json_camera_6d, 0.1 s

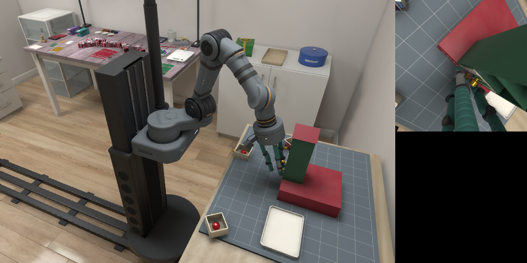R 297 135 1019, 32 83 47, 86 -5 -50, 35. Base. Camera 804, 0 -79 -61
{"arm": {"position": [0.297, 0.135, 1.019], "rotation": [0.395, -0.562, 0.727, 0.862, -0.047, -0.505], "gripper": 0.035}, "base": [0.000, 0.000, 0.000]}

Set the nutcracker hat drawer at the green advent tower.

{"arm": {"position": [0.285, 0.131, 1.024], "rotation": [0.395, -0.562, 0.727, 0.862, -0.047, -0.505], "gripper": 0.035}, "base": [0.000, 0.000, 0.000]}
